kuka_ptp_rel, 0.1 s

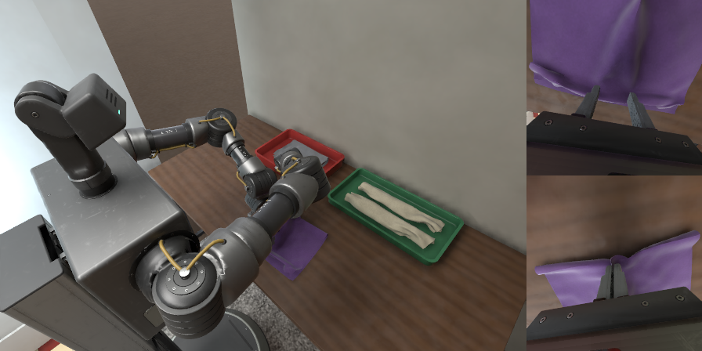R joints 83 -8 -123 58 -59 10 -22, 564 -18 862, 0 0 -100, 5 -100 0, 2. L joints 82 -7 -114 94 -67 -11 13, 404 -23 876, 2 0 -100, 4 -100 0, 50. Torso joints 835. Base. Camera 54 -508 1755, 45 58 -68, 73 -67 -9

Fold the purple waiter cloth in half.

R: PTP_REL {A1 0.11, A2 0.15, A3 0.07, A4 0.24, A5 -0.05, A6 -0.03, A7 0.03}
R: GRIP(0.3)
L: PTP_REL {A1 -0.08, A2 -0.06, A3 -0.05, A4 -0.25, A5 0.06, A6 0.03, A7 -0.17}
